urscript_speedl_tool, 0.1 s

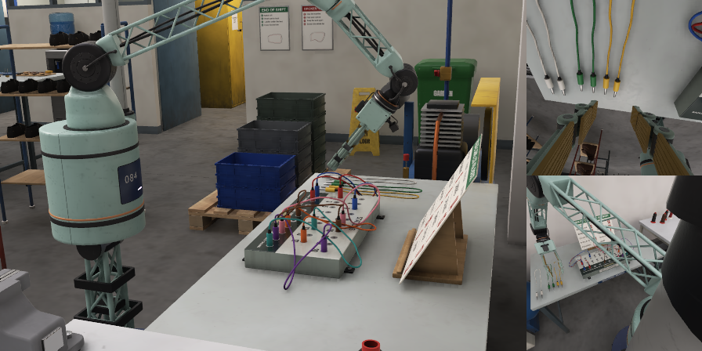R 230 519 2065, -57 79 22, -35 1 -94, 66. Base. Camera 633, -1 26 96, 100 4 0

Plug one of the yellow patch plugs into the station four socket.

speedl(in_tool([0.083, 0.000, 0.082, -0.07, -0.44, 0.01]), a=5)
rq_move(159)
set_base([0.000, 0.000, 0.00])
